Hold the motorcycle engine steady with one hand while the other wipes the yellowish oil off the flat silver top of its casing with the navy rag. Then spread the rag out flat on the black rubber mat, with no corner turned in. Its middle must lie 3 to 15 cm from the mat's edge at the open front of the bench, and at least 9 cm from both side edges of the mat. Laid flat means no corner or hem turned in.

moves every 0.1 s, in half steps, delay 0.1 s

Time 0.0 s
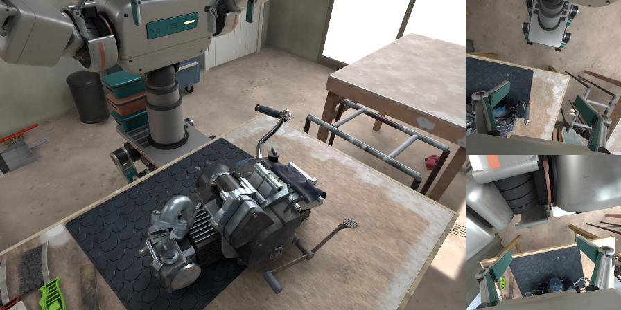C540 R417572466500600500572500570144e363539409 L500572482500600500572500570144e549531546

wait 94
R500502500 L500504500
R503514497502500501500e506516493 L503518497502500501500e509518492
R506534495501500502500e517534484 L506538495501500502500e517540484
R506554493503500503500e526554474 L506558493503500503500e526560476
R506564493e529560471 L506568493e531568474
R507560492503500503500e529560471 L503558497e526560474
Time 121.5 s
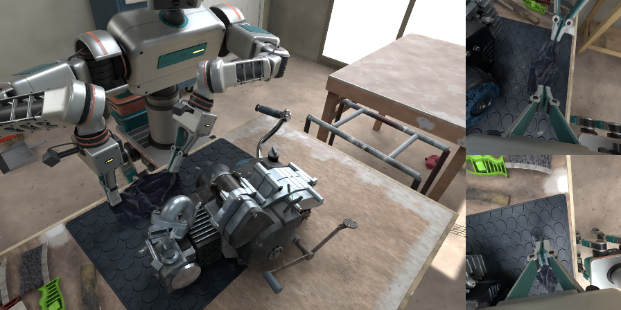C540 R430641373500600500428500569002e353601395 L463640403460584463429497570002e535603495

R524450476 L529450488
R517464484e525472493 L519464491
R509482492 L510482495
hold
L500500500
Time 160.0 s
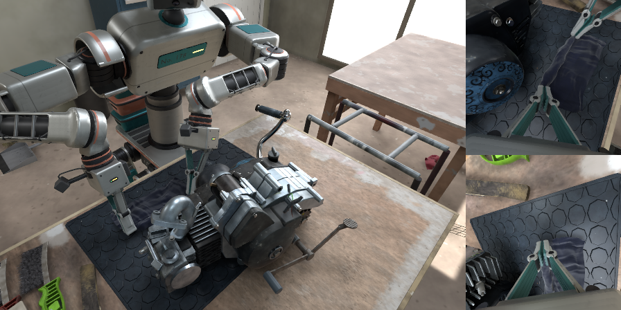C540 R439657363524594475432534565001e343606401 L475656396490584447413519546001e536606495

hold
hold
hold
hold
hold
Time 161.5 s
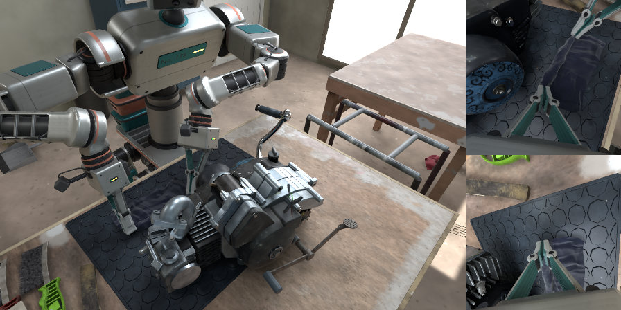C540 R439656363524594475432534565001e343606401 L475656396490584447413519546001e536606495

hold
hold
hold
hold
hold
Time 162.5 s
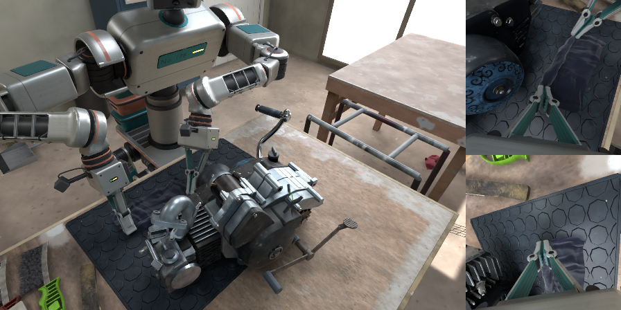C540 R439656363524594475432534565001e343606401 L475656396490584447413519546001e536606495

hold
hold
hold
hold
hold
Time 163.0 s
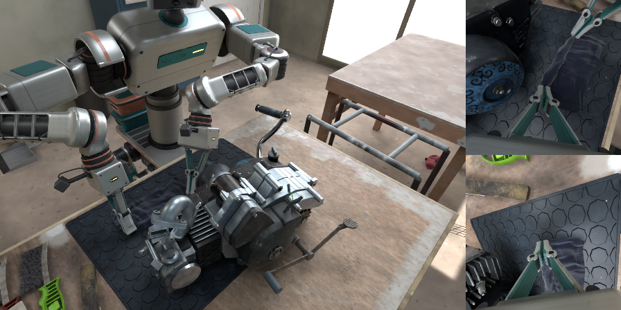C540 R439656363524594475432534565001e343606401 L475656396490584447413519546001e536606495

hold
hold
hold
hold
hold
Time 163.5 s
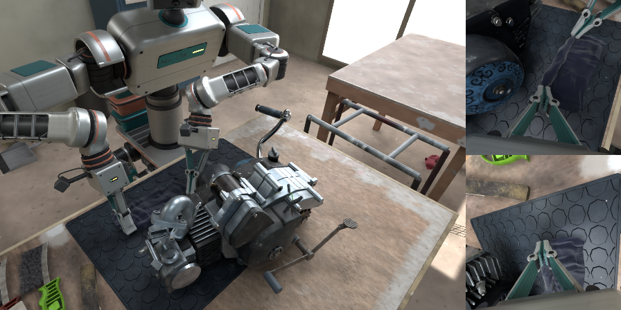C540 R439656363524594475432534565001e343606401 L475656396490584447413519546001e536606495

hold
hold
hold
hold
hold
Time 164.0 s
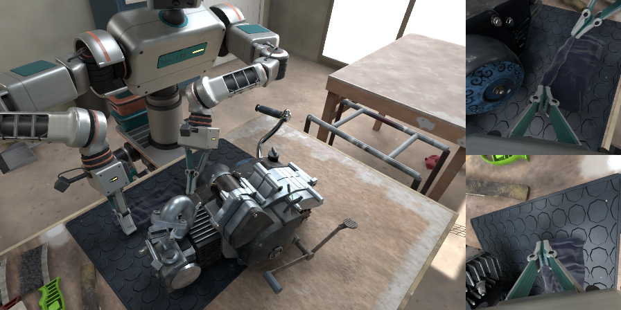C540 R439656363524594475432534565001e343606401 L475656396490584447413519546001e536606495

hold
hold
R500502500507498506500 L500502500
R500506500513498512500 L501504498
R501508498521500521500 L501506496499496502500
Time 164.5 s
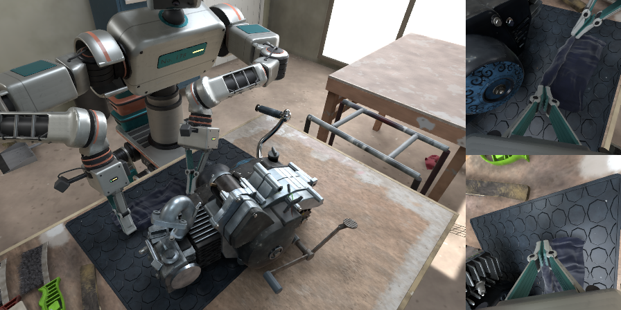C540 R439656363523594476432533565001e343606400 L475656396490584447413519546001e536606495

R501510498522500523500 L504506493499492504500
R506506495518500518500 L507502492499488504500
R511504491509500511500 L509500490499486504500
R515502486 L509500490499484504500
R515502484 L510502488499484504500e492512498
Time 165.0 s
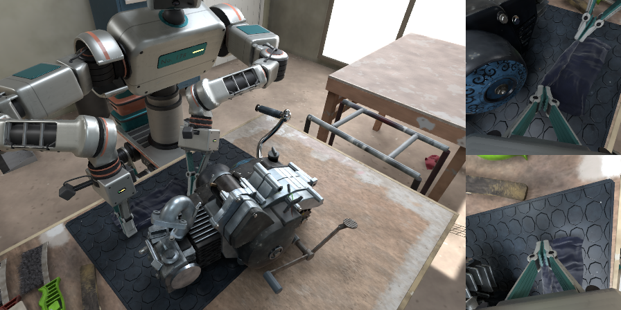C540 R440658362510599490429515568001e354607394 L476657394491583446410517541001e535607495

R515500484 L509502490497484503500e493514496
R513500485 L507500492498486501500
hold
R504500495 L503498497
hold
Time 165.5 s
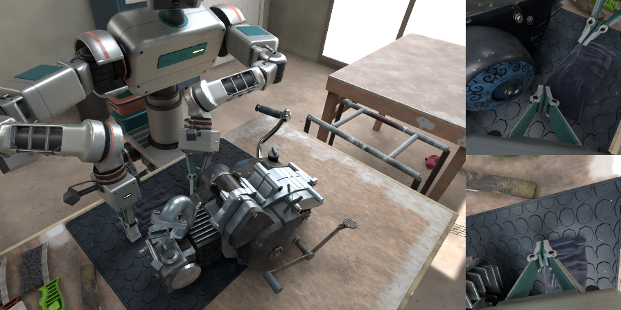C540 R443658359510599490428514568001e358607393 L478657392495583444406516531001e534608495

hold
hold
hold
R497502503502500501500 L497502503
R494502505 L494502507502500501519
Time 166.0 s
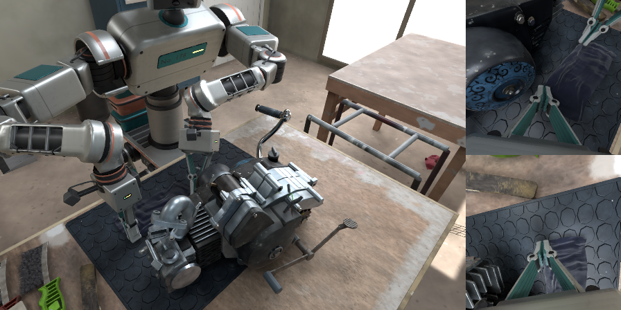C540 R443658358510599490429514568001e358607393 L478657392496583444406516531001e534608495

R494502507 L494502507
R494500507500500500518 L496502505
R496500505
hold
R499502502502500501500
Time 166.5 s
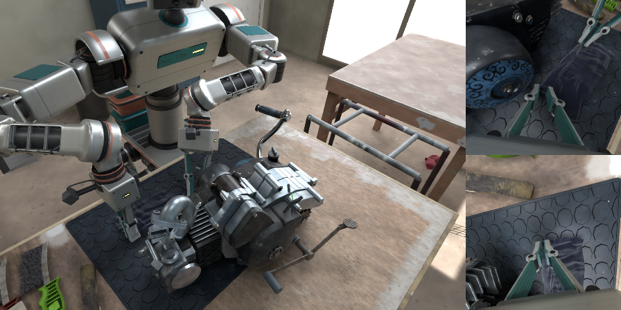C540 R442658359510599490429514569014e357607393 L477657393496583444406516531020e534608495

L499502502500500500500
L501494504
R499500502 L502480509
R499492502 L503458520502502501500
R499476502 L502436530501506502500
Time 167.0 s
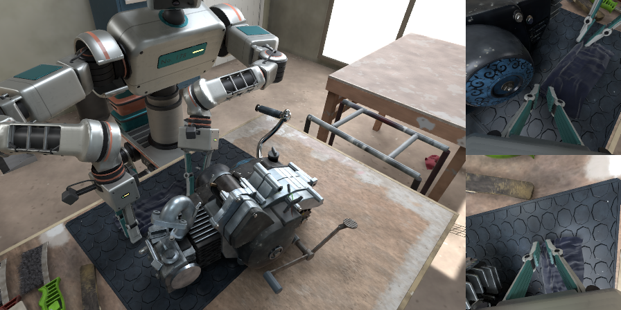C540 R441658360509599491429513569018e357607393 L477656394495583444406515531020e534608495

R496452505500496500500 L494428548505516504500
R491432510501490502500 L489432566508526507500
R482432518503478505500 L482436576510534509500
R476442526506468508500 L480440580512538510500
R470454531505462510500 L479444577512538510500
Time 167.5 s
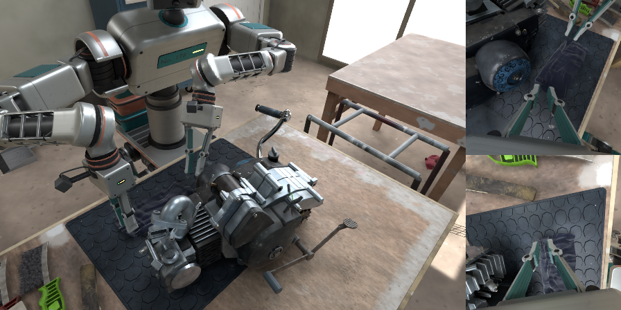C540 R440648361509599492425512565019e357603393 L476642405485584448411511543020e543600499

R468460530507460511500 L479448569510536507500
R468462530507460511500 L485458556508528507500
R470462531507460511500 L490472539507518504500
R473468527506466508500 L494486519505510504500
R479474521504472507500
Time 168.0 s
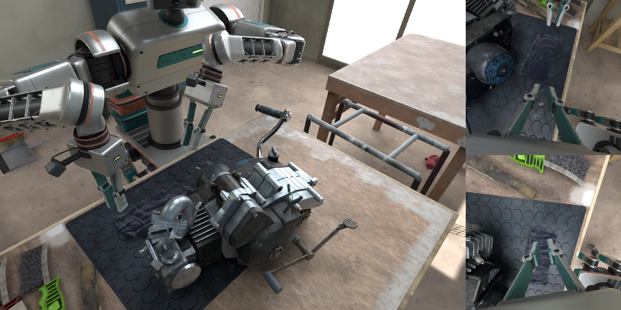C540 R433638368503600498408504539019e355599394 L472631419470586459423503563020e549596504

R488484513
R494494507501492502500 L500500500
hold
R500500500
hold
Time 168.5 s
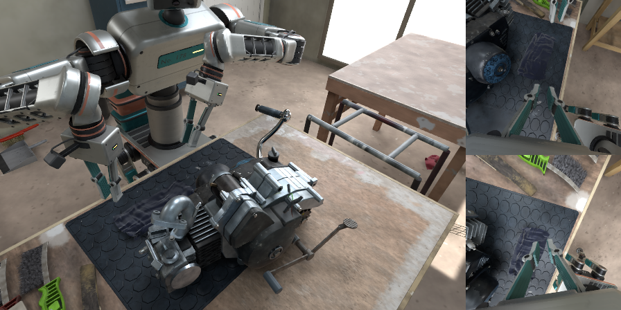C540 R430635371500600500404500527019e354597395 L472631420468586461424502565020e549596504

hold
hold
R498504499500492500495
R498508501500482500500
R498512501500470500500
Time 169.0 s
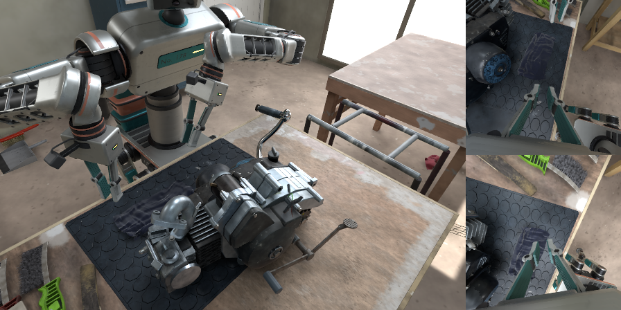C540 R430635371500600500403500526019e354597394 L472631420468586461424502565020e549596504

R497514503500462500500
R497516503500458500500
R497516503500456500500
R497516503500456500500
R498516501500456500500
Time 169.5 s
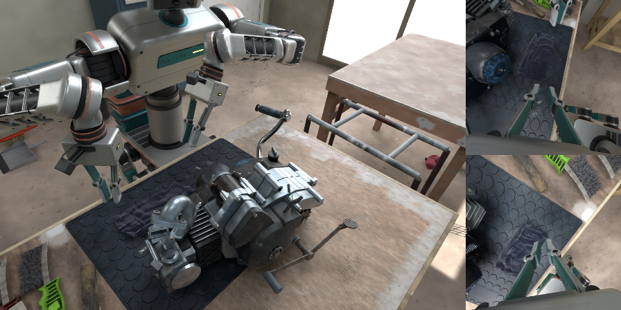C540 R430638372500600500400500499014e353598395 L472631420468586461424502565020e549596504

R498516501500456500500
R497516503500456500500
R497516503500456500500
R497516503500456500500
R498516501500456500500
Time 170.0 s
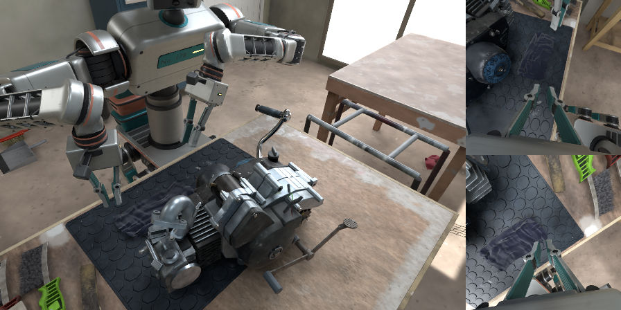C540 R429642372500600500406500465014e351598396 L472631420468586461424502565020e549596504

R498516501500456500500e493496504
R497516503500456500500
R497516503500456500500
R497516503500458500500
R498516501500458500500
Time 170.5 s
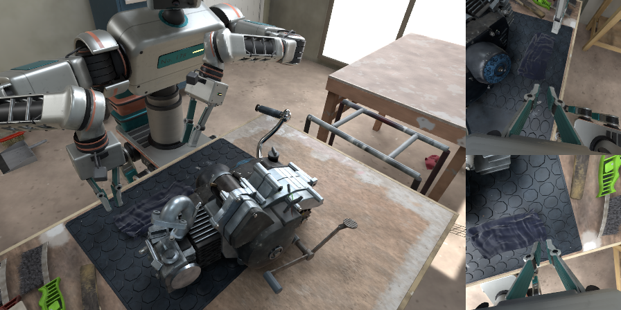C540 R428645373500600500423500436014e350598396 L472630420468586461424502565020e549596504

R497516503500456500500
R497516503500456500500
R497516503500456500500
R497516503502456501500
R497516503500456500500
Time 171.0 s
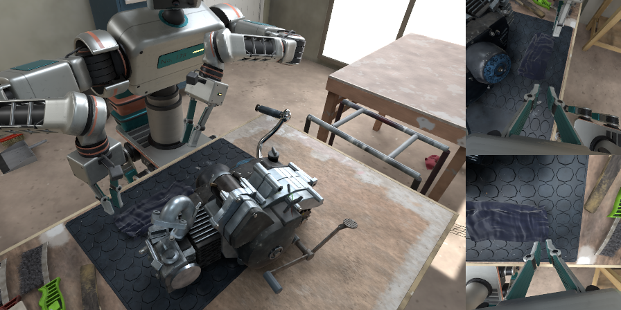C540 R428649373499600500449500414014e349599397 L472631420468586461424502565020e549596504

R497518503501458498500
R497526503501464498500
R498536501500470500500
R498540501500482500500
R498536501
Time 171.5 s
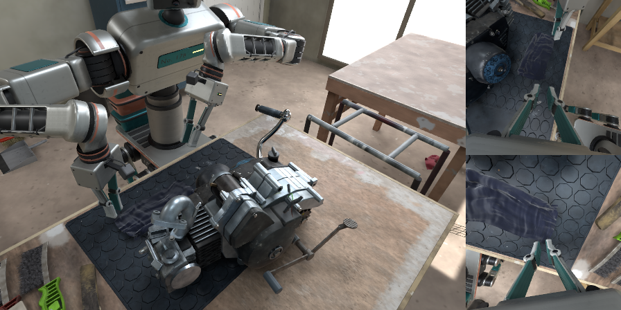C540 R427654374500600500477500403014e347600398 L472631420468586461424502565020e549596504

R498522501500498500500
R500510500
hold
hold
hold
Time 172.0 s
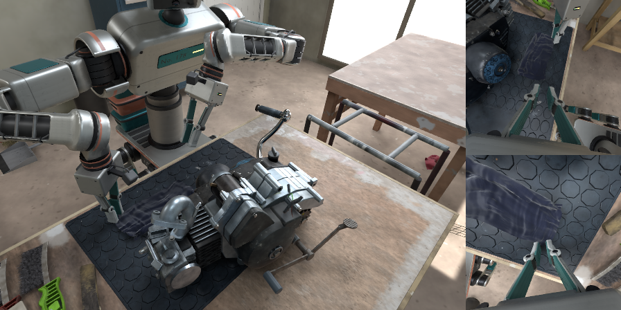C540 R427658374500600500481500402014e347601398 L472630420468586461424502565020e549596504

R500504500
hold
R500506500
R500506500500500500493
R500506500500500500493
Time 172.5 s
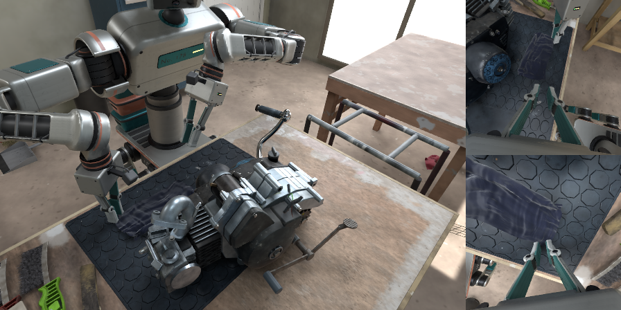C540 R427658374500600500481500402014e347601398 L472631420468586461424502565020e549596504

R500506500500500500493
R500506500502500501493
hold
hold
hold
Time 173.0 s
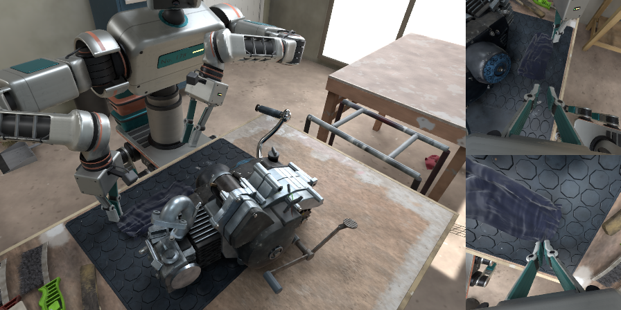C540 R427659374500600500480500402004e347601398 L472631420468586461424502565020e549596504

R500506500500500500495
hold
hold
hold
hold
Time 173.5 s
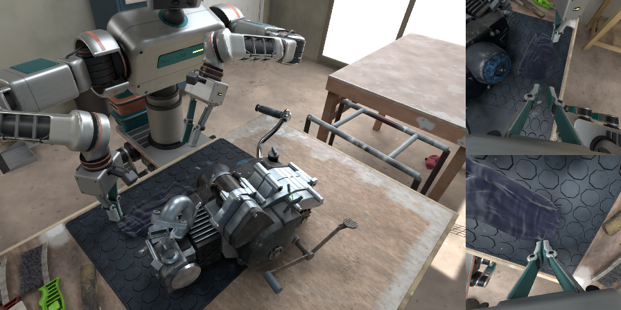C540 R427659374500600500480500402001e347601398 L472631420468586461424502565020e549596504

R495498503
R490494505500498500500
R480494511
R473494515
R470498516
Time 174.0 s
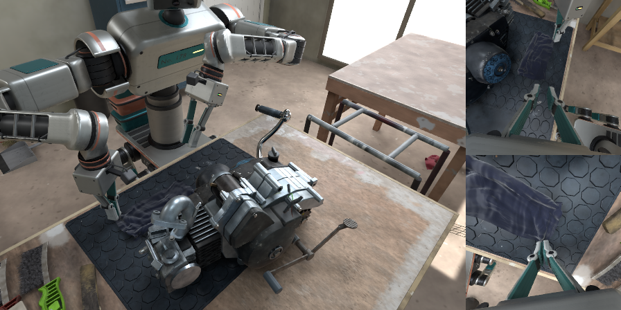C540 R425658375500600500481500402001e345602399 L472631420468586461424502565020e549596504

R475500513
R485502508502500501500
R493500504
hold
hold
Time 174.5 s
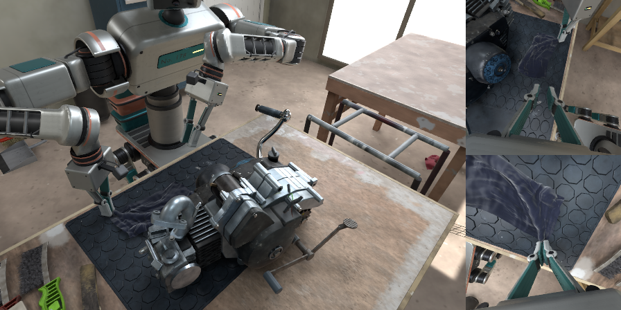C540 R421658377500600500481500402001e341602402 L472630420468586461424502565020e549596504

hold
L495510496498492499495
L488520490498484501500
L479534485495474503500
L475542480494466505500
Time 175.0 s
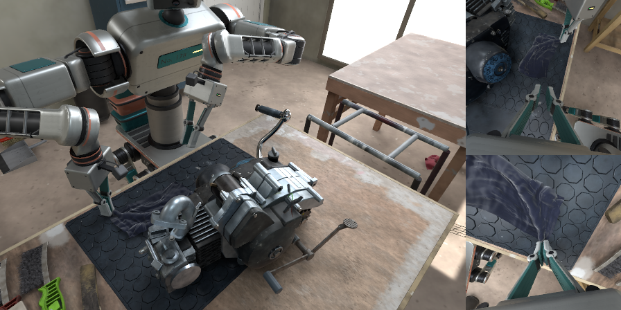C540 R421658377500600501481500402001e341602402 L471632419470586459421502562015e549596504

L471548477493462504500
L470548474493460504500
L469550476493458504500
L469548476493458504500
L469550476493460504500
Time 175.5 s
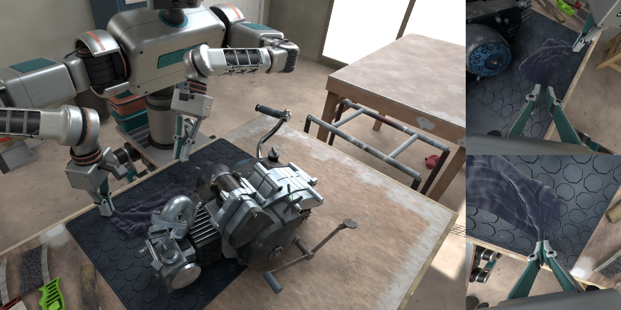C540 R421658377500600501481500402001e341602402 L465642414481583448407502537016e543602500

L471552477493464504500
L478552477495472503500
L485550479497482503500e469544486
L491544483e477550493
L496536486e484548497
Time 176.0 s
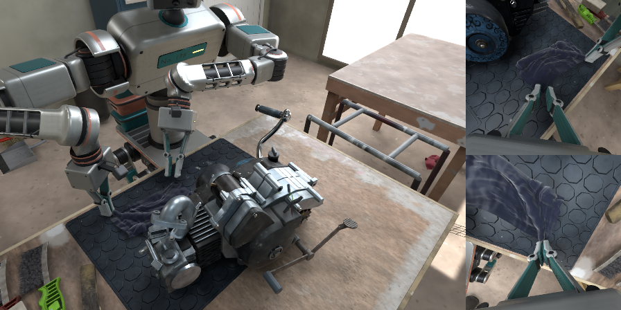C540 R421658377500600501481500402001e341602402 L459653409492580441401500513015e534608495

L498520491e492528500
hold
hold
hold
L499504498
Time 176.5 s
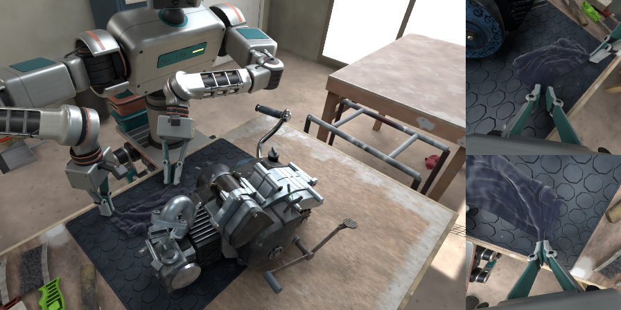C540 R421658377500600501481500402001e341602402 L459658407493580441401500512015e532614495

L499504496
Le494516498
L499504496
L499506496500500500485
hold
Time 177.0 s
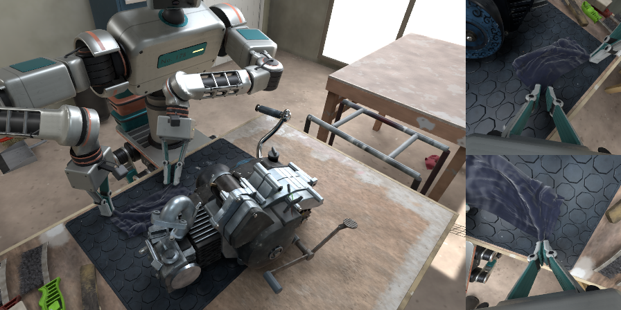C540 R421658377500600501481501402001e341602402 L459658407493580441401500512015e532615494

L499504498
hold
hold
L498502499
L499504498
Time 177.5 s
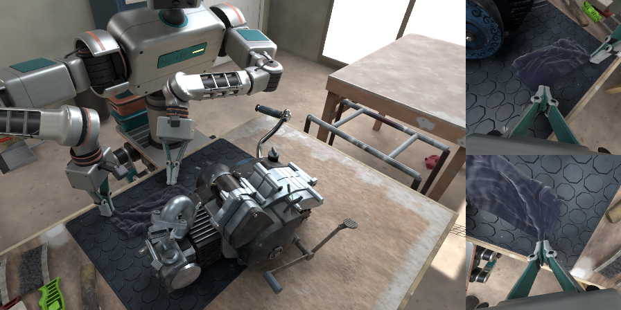C540 R421658377500600501481501402001e341602402 L459658406493580441401500512000e531616494

L499506498e498512501
L499508496
hold
L499506498
hold
